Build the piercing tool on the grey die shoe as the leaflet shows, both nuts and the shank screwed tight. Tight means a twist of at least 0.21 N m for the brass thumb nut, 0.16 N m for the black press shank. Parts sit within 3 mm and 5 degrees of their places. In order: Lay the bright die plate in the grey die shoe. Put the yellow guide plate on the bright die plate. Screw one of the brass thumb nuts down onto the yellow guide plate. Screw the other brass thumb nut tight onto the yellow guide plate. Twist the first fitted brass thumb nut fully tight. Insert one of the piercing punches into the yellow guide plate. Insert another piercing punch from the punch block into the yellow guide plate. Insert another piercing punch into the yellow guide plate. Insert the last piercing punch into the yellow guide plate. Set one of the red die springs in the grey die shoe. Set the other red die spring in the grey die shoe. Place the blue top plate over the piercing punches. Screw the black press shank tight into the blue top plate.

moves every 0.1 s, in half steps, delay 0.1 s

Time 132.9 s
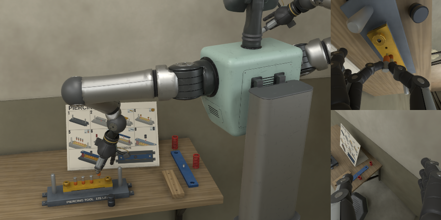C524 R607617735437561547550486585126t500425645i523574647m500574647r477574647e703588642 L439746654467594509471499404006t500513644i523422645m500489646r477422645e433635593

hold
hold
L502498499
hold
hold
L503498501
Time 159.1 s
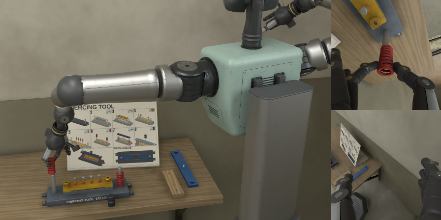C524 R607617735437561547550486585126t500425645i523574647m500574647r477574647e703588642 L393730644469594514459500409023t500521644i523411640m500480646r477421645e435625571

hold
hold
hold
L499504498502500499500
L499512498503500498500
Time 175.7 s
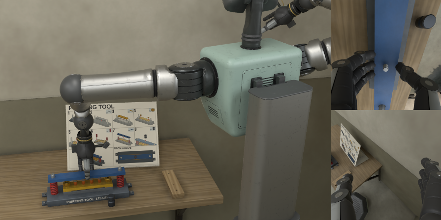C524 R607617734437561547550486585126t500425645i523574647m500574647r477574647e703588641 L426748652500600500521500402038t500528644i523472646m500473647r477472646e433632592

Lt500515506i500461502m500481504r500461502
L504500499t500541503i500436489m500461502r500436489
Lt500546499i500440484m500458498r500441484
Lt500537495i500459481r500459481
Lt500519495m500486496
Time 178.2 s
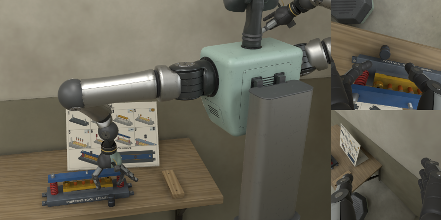C524 R607617735437561547550486585126t500425645i523574647m500574647r477574647e703588642 L451751634500600500407500463061t500546645i523400632m500467646r477402633e434632579

Li500496496r500496496
Lt500496500i500496496
Lm500499500
hold
L500500500
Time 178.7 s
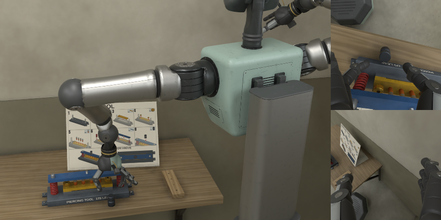C524 R607617734437561547550486585126t500425645i523574647m500574647r477574647e703588642 L451752634500600500407500464064t500542645i523402633m500461646r477402634e434632580

L499500498i500496496r500496496
L499500498
hold
hold
Li500496496
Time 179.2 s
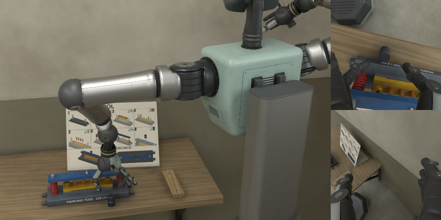C524 R607617735437561547550486585126t500425645i523574647m500574647r477574647e703588642 L451752634500600500407500464064t500542645i523402634m500460646r477403634e434632580

L502502499t500498500i500495496m500502500r500495495
L503514501t500495500m500505500
L504530499e501520512
L504540499t500495500i500497497m500505500e502528513
L503540498t500495500m500505500e501522516
L503532501t500495500m500505500e500512517
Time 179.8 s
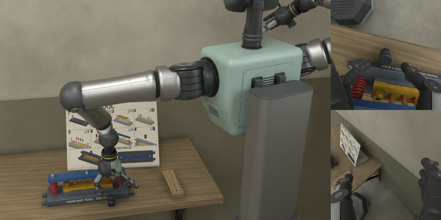C524 R607617735437561547550486585126t500425645i523574647m500574647r477574647e703588642 L452758634500600499407500464056t500538645i523399631m500465647r477402634e434636582

L502522499t500495500m500505500
L502510499t500495500m500505500
Lt500495500m500505500
Lt500495500m500505500
Lt500494500m500505500
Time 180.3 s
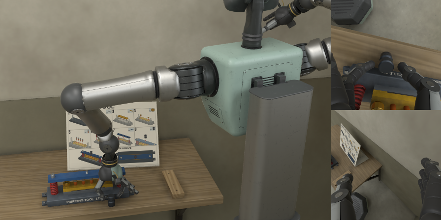C524 R607617735437561547550486585126t500425645i523574647m500574647r477574647e703588642 L452764634500600500407500464043t500532645i523401632m500472647r477402634e434638585

Lt500494500m500505500
Lt500494500m500505500
Lt500494500m500505500
Lt500494500m500505500
Lt500494500m500502500
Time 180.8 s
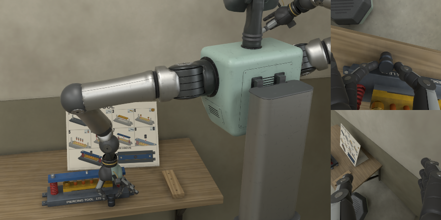C524 R607617735437561547550486585126t500425645i523574647m500574647r477574647e703588642 L452764634500600500407500464028t500524645i523401632m500478647r477402634e434638585

Lt500491497i500498498m500513495r500496496
Lt500479491i500501500m500531485r500499499
Lt500469484i500503503m500545472r500502501
Lt500469483i500505504m500545471r500504503
Lt500469483i500505503m500546470r500504503
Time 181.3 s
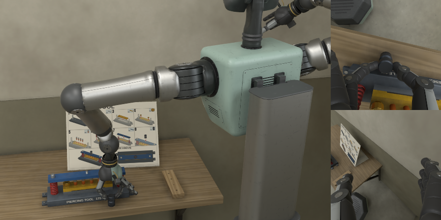C524 R607617735437561547550486585126t500425645i523574647m500574647r477574647e703588642 L452764634500600500407500464023t500520645i523404635m500480646r477406636e434638585

Li500505504r500503502
Lt500470484i500505503
L501498497i500507504
Li500505503r500499499
Li500505503
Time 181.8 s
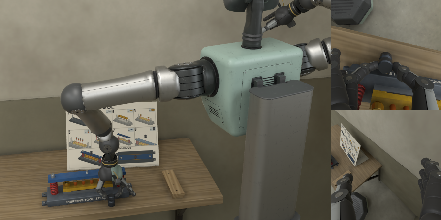C524 R607617735437561547550486585126t500425645i523574647m500574647r477574647e703588642 L452764634500600500407500464022t500520644i523413641m500480646r477413642e434638585

Li500505503
hold
L502496499
L502482499
L502462499
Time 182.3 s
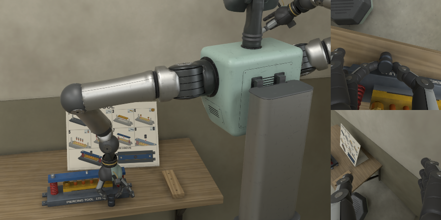C524 R607617735437561547550486585126t500425645i523574647m500574647r477574647e703588642 L452763634500600500407500464022t500520644i523418644m500480646r477416643e434638585

L502438499
L500416500
L497396502
L492384506
L475386519501500502500
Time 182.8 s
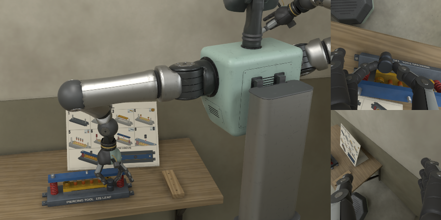C524 R607617735437561547550486585126t500425645i523574647m500574647r477574647e703588642 L451742635500600500407500464022t500520644i523418644m500480646r477416643e434631576

L452404537
L429438555e490478536
L415476567
L415502567
L429516555
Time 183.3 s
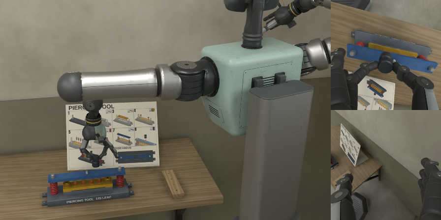C524 R607617735437561547550486585126t500425645i523574647m500574647r477574647e703588642 L434726648500600501407500464022t500520644i523418644m500480646r477416643e433625579

L451522538
L475526517
L492520503502500503500
hold
L502498499
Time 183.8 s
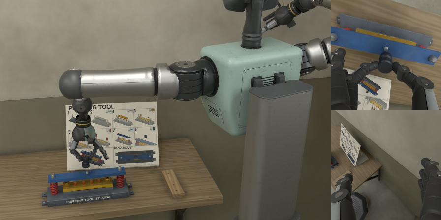C524 R607617735437561547550486585126t500425645i523574647m500574647r477574647e703588641 L424732655499600501407499464022t500520644i523418644m500480646r477416643e433627589

hold
hold
hold
L502498496
L504500492499500498500
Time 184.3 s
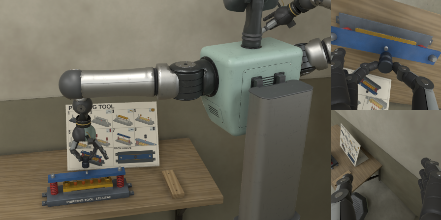C524 R607617735437561547550486585126t500425645i523574647m500574647r477574647e703588642 L424732656499600501407499464022t500520644i523418644m500480646r477416643e433627589

L505502489501500497500
L505502489501500497500
L502502489501500497500
L502502489501500497500
L502504489501500497500
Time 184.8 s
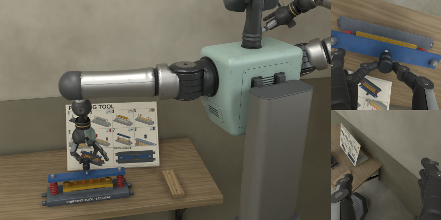C524 R607617735437561547550486585126t500425645i523574647m500574647r477574647e703588641 L425733653501600501407501464022t500520644i523418644m500480646r477416643e433628588

L504506492501500497500
L504506495
L503508498
L502508499
L502508499
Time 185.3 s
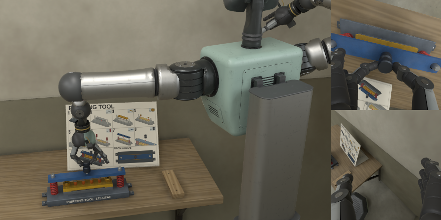C524 R607617735437561547550486585126t500425645i523574647m500574647r477574647e703588642 L425736652503600501407503464022t500520644i523418644m500480646r477416643e433629587

L502506499
L502496499
hold
hold
hold
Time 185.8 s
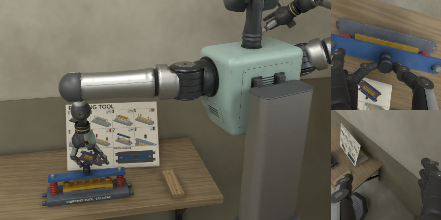C524 R607617735437561547550486585126t500425645i523574647m500574647r477574647e703588642 L425737652503600501407503464022t500520644i523418644m500480646r477416643e433629587

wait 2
L502498499t500474488m500542476
L502500499t500489496m500520493r500498499
Lt500501500m500500501r500499500
L502498499m500499500
hold
L500498500t500500499m500500499
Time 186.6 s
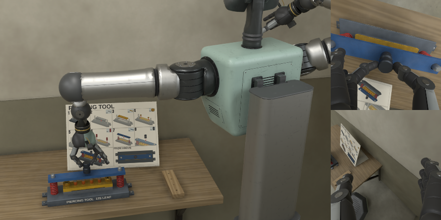C524 R607617735437561547550486585126t500425645i523574647m500574647r477574647e703588642 L425736652503600501407503464027t500522645i523418644m500478647r477416643e433629587

L497496514498500501500t500502500i500496498m500499500r500497498
L492498527495500503500t500503500m500498500
L482498519r500498499
L476498497i500491494m500499500r500492495
L495498460i500491494r500490493
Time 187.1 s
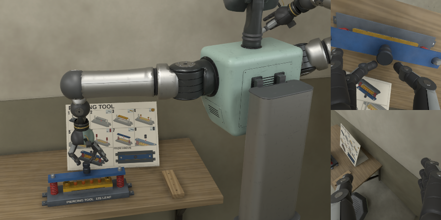C524 R607617735437561547550486585126t500425645i523574647m500574647r477574647e703588642 L422736656501600499407501464031t500524644i523415642m500476647r477412641e433629593

L523498434t500501500i500490493r500490492
L547500452i500491493r500492494
L553500496i500493494m500506499
L525498548i500494495r500493494
L485500568i500496496m500501500r500496497
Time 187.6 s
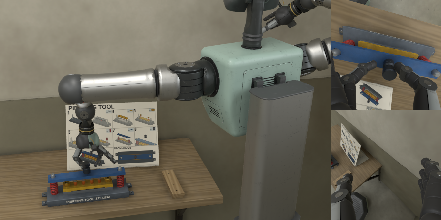C524 R608616733437561548550486585126t500425645i523574647m500574647r477574647e703588641 L430736649501600499407501464033t500526645i523402633m500475647r477403634e433629585

L457500548t500499500r500496496e500496543
L453500505t500494500e500492507
L478498452t500497500i500499499
L517496428
L546496450i500499500r500499499
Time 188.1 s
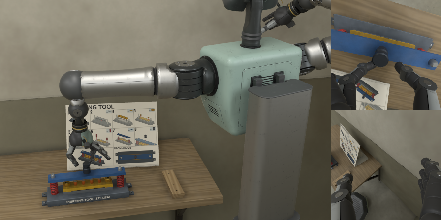C524 R607617736437562547550486585126t500425645i523574647m500574647r477574647e703588642 L422736653501600499407501464037t500526645i523399630m500472647r477399630e433629590

L553500493
L525500548
L485502570
L456500549
L453498505t500494499
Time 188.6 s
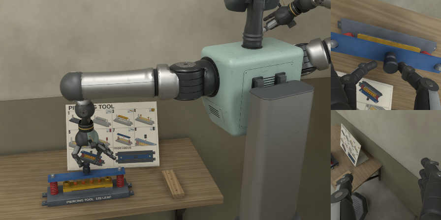C524 R607617734437561547550486585126t500425645i523574647m500574647r477574647e703587642 L426737656501600499407501463037t500530646i523398630m500476647r477398629e433630591

L479498451
L517496428t500499500i500500499
L547496452
L552498494i500499499e499496503
L525500548i500496496e497496553
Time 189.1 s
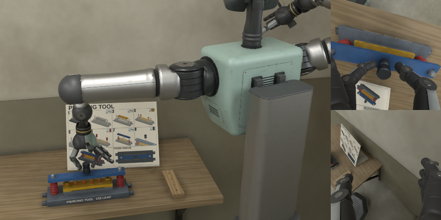C524 R608616734437561548550486585126t500425645i523574647m500574647r477574647e703588641 L428736648501600499407501464034t500526645i523401632m500475647r477398629e433629584

L485502570i500496496
L457500551
L453500505t500494499i500496497
L478498450
L516496427i500497497
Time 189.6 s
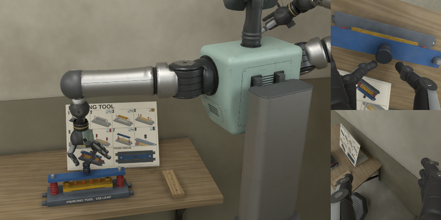C524 R607617736437562547550486585126t500425645i523574647m500574647r477574647e703587642 L422737655501600498407501464034t500527645i523399631m500476647r477398629e433629593

L547496452i500499499
L553498493
L523500549
L485502570
L457500548e498498547
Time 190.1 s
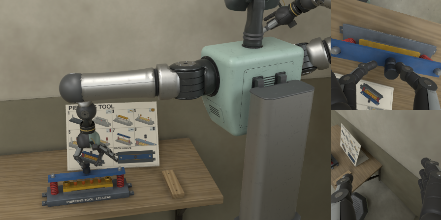C524 R608617734437561547550486585126t500425645i523574647m500574647r477574647e703587642 L429737652501600498407500463037t500530646i523397629m500475647r477398629e433630588

L453500505t500494499e498494511
L478498452
L517494428t500499500
L546496450
L552500494
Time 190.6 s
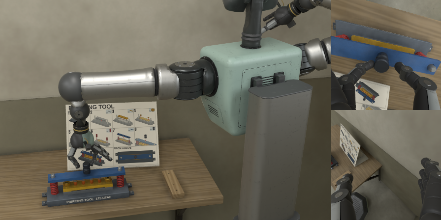C524 R607617735437561547550486585126t500425645i523574647m500574647r477574647e703588641 L424737651501600499407501464038t500526645i523397629m500471648r477398629e433629586

L525500548
L486502569
L459500550
L453500505t500494499
L477498451
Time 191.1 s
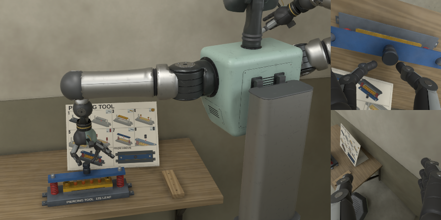C524 R607617735437562547550486585126t500425645i523574647m500574647r477574647e703588642 L424737657501600499407501464035t500528646i523397629m500476647r477398629e433630594

L517496428e503490433
L547496452e502492460
L552500494
L524500547
L485500570
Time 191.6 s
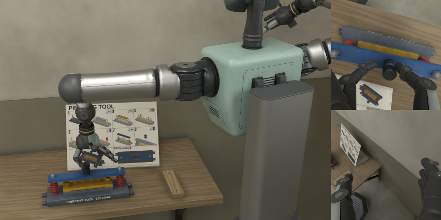C524 R608616733437561548550486585126t500425645i523574647m500574647r477574647e703588641 L430737649501600499407501464033t500526645i523397629m500475647r477398629e433629585

L457500551
L453500505
L479498451
L519496427
L546496450
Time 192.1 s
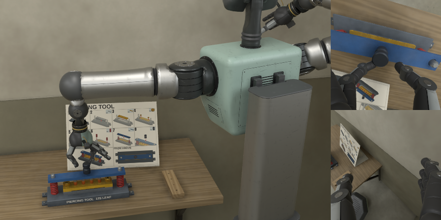C524 R607617736437562547550486585126t500425645i523574647m500574647r477574647e703588642 L422737653501600499407501464036t500526645i523397629m500472647r477398629e433629590

L552500494
L523500549e497496550
L489502573
L471498553
L476498518
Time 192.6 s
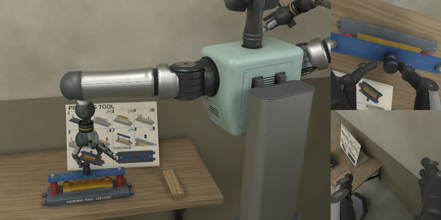C524 R607617734437561547550486585126t500425645i523574647m500574647r477574647e703587642 L428737654501600498407500463038t500532646i523397629m500476647r477398629e433629592

L486498490
L497496488
hold
hold
hold
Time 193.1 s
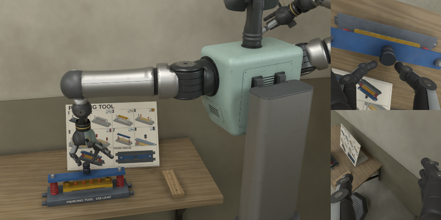C524 R608617734437561548550486585126t500425645i523574647m500574647r477574647e703588641 L424737656501600499407501464033t500526645i523397629m500476647r477398629e433629593

hold
L500500500
L500500500
hold
hold
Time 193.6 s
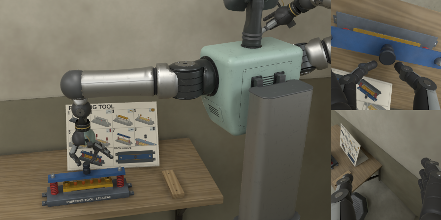C524 R607617735437561547550486585126t500425645i523574647m500574647r477574647e703587642 L424737657501600499407501464033t500526645i523397629m500476647r477398629e433629594

hold
hold
L487498494
L477498484501500502500
L494498456
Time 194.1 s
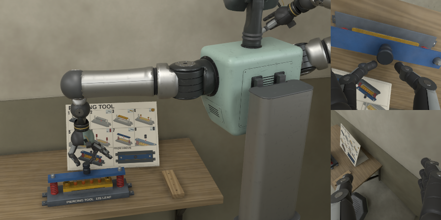C524 R607617735437561547550486585126t500425645i523574647m500574647r477574647e703587642 L422737656501600499407501464033t500526645i523397629m500476647r477398629e433629594

L521498435
L545500453
L552500494
L527498547
L488500568e497496572
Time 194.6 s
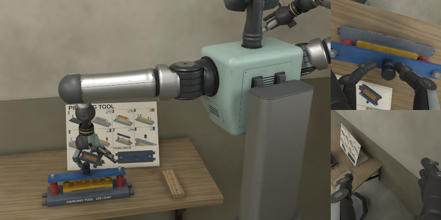C524 R608617734437561548550486585126t500425645i523574647m500574647r477574647e703588641 L430737649500600500407500464034t500526645i523397629m500475647r477398629e433629585

L459498550e499494549
L451498509
L479498451
L517496428
L546496450
